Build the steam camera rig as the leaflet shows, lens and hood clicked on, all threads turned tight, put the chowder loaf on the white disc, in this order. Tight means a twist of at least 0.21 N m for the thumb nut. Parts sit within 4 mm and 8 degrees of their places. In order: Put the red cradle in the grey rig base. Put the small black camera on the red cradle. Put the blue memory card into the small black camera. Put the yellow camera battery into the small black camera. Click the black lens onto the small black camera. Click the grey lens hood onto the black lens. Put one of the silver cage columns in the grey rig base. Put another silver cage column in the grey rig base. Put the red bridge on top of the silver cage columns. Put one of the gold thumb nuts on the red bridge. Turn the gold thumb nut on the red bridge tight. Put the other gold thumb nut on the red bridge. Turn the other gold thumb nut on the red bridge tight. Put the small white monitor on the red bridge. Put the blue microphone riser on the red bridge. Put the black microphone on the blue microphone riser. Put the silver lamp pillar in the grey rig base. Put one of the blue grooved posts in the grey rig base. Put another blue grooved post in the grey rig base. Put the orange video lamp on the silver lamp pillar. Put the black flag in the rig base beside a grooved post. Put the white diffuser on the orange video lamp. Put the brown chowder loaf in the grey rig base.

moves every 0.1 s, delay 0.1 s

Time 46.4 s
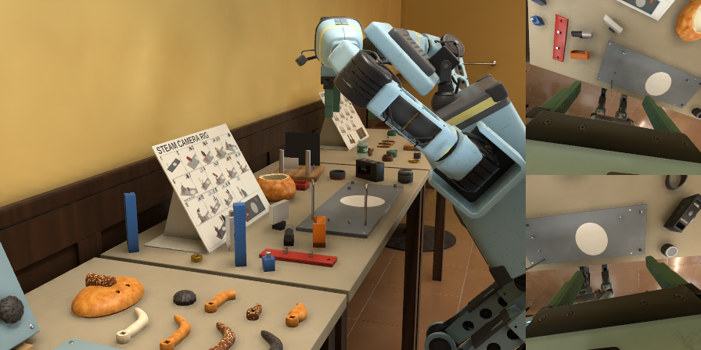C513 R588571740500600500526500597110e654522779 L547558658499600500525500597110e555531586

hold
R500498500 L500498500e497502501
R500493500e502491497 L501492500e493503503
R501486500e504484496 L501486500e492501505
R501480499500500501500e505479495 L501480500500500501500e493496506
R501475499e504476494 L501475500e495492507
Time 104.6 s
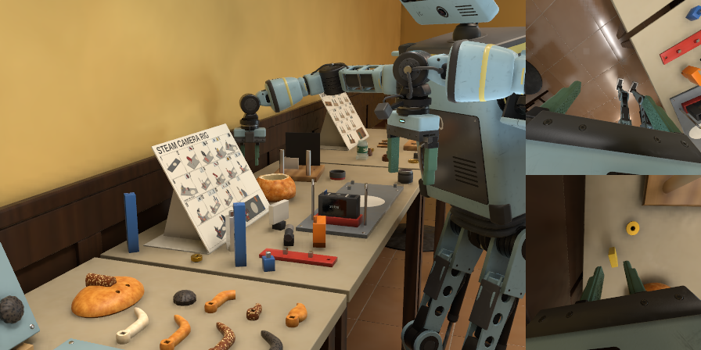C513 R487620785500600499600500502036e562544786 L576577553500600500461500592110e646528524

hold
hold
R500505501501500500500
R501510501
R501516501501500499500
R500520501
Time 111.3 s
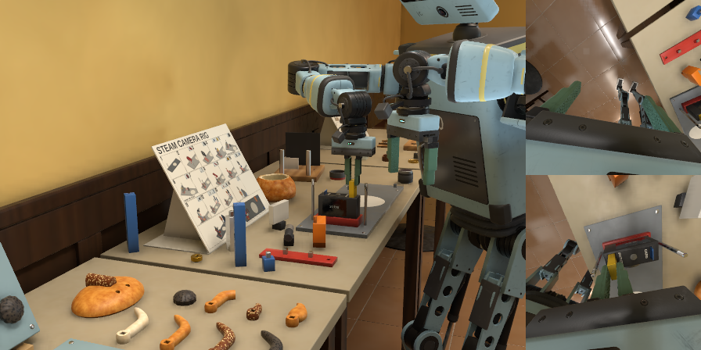C513 R560608659500600502408499539013e531538728 L575577553500600500461500592110e646528524

hold
hold
R500505500
R500510500
R500513500
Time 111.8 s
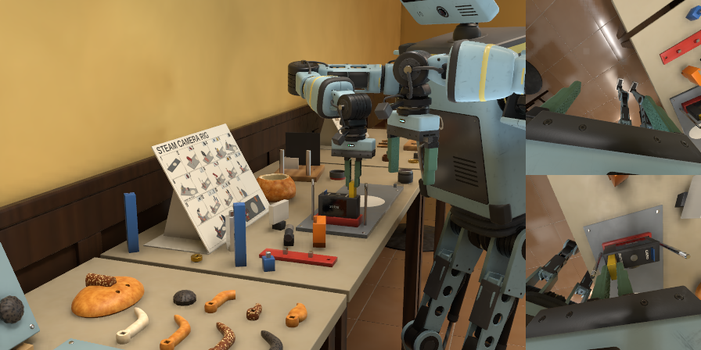C513 R560610659500600502408499539013e531540728 L576577553500600500461500592110e646528524

R501514500
R501512500
R500509500
R500506501
R500504501
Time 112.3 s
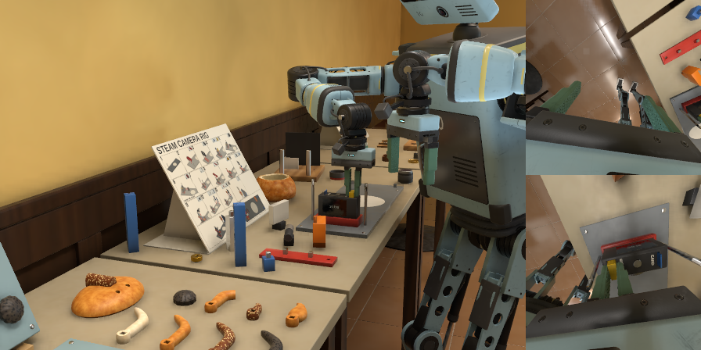C513 R560616659500600502408499539013e531543727 L575577553500600500461500592110e646528524

hold
hold
R500501500
R499500500500500500512
hold
hold
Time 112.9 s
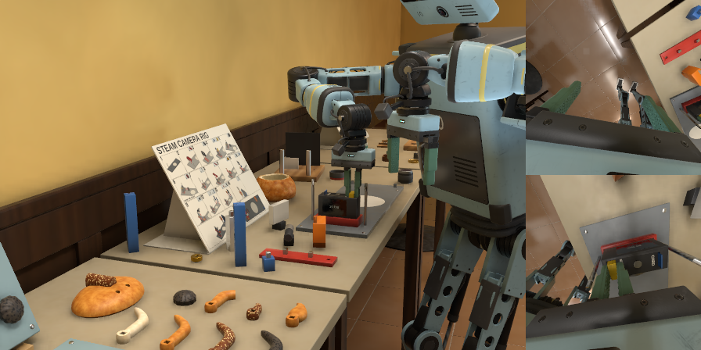C513 R560616659500600501408499539021e531543728 L576577553500600500461500592110e646528524

hold
hold
hold
R500495500
R500490500
R499483502
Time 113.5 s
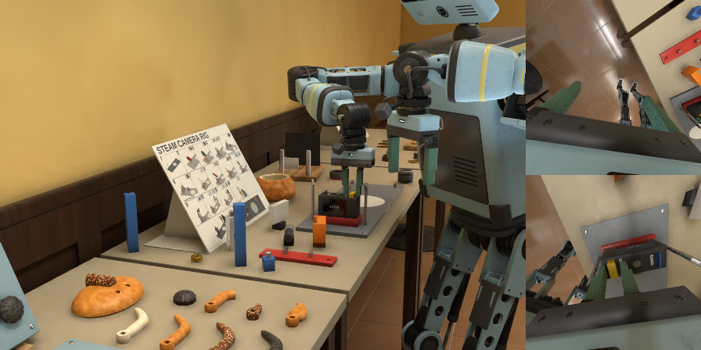C513 R560614659500600501408499539025e531542728 L575577553500600500461500592110e646528524

R498480505
R492484514
R485491525e506491531
R478496535e510493544
R473499543
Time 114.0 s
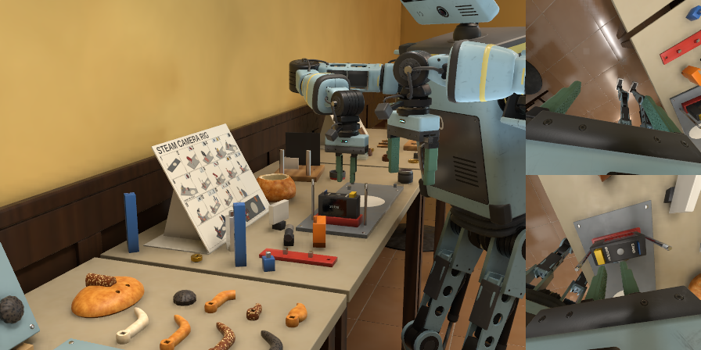C513 R555607667500600501408500539025e532538736 L576577553500600500461500592110e646528524

R471500547
R470499548500500501500
R470499548
R470500548e530500546
R471500547e529499538
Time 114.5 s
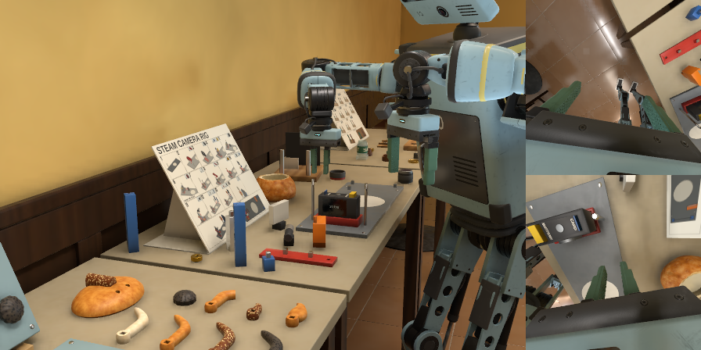C513 R537607696500600500408500539025e547538771 L576577553500600500461500592110e647528524

R472499544
R477500537
R482499529
R487500520
R492500512
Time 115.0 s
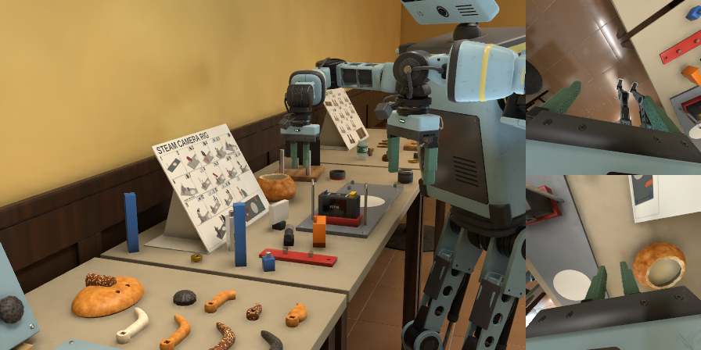C513 R526607715500600500408500539025e558539783 L576577553500600500461500592110e647528524

hold
R499500501
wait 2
B500500497
B500500490
B500500479
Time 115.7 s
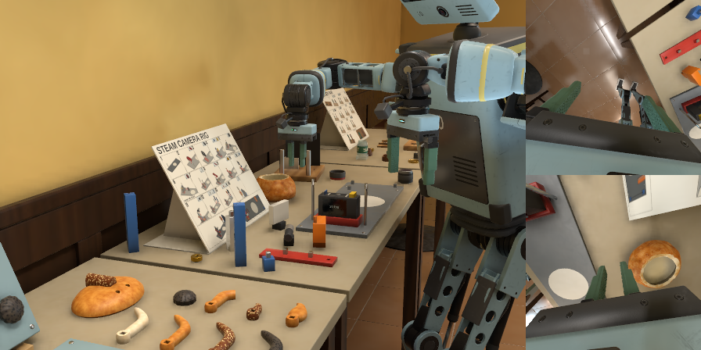C513 R525607716500600501408500539025e559539784 L575577553500600500461500592110e646528524

B500500467
B500501456
R500500500499500500500 B500501447
B500500440
B500500433
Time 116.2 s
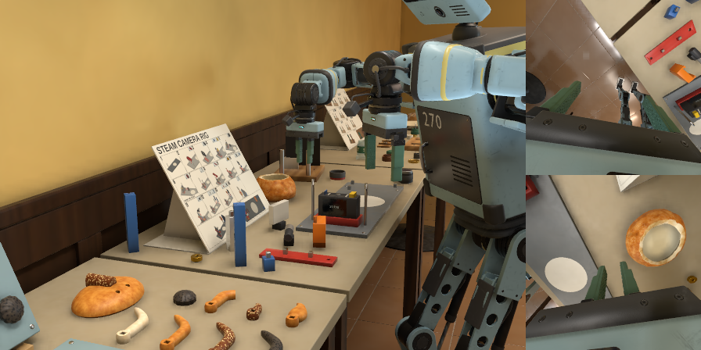C513 R535607734500600500415500553025e583539797 L558577565500600500476500597110e620528525

B500501428
B500501424
B500500422
B499500422
B499501425
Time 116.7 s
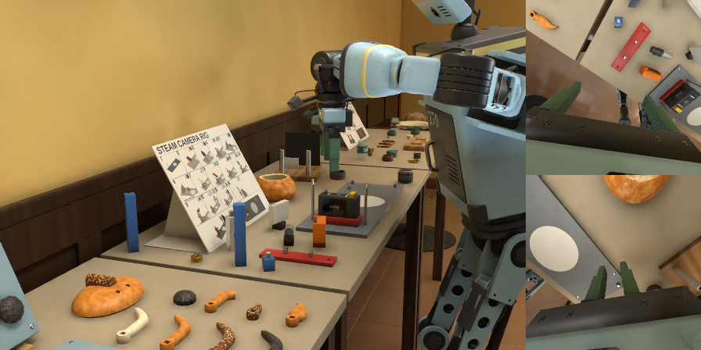C513 R559607761500600500434500575025e623539809 L534577593500600500504500600110e581528538

B500501428
B500501432
B500500439
B500500447
B500500456
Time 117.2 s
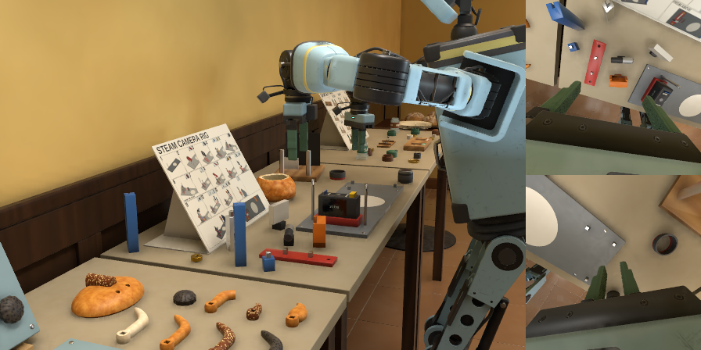C513 R584607778500600500453500588025e654539809 L520577621500600500528500596110e557528553

B500501466
B500500478
B500500489
hold
hold
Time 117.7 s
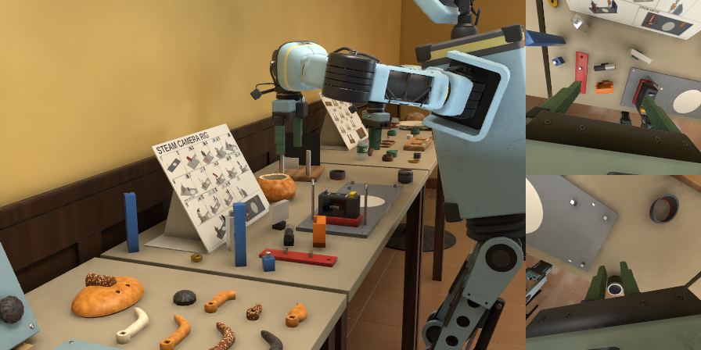C513 R598607784500600500464500593025e670539807 L516577635500600500539500592110e544528563

R501500500500500499540
R504501501500502497540
R510503502501505493540
R519506503501510487536
R527509505501514481500
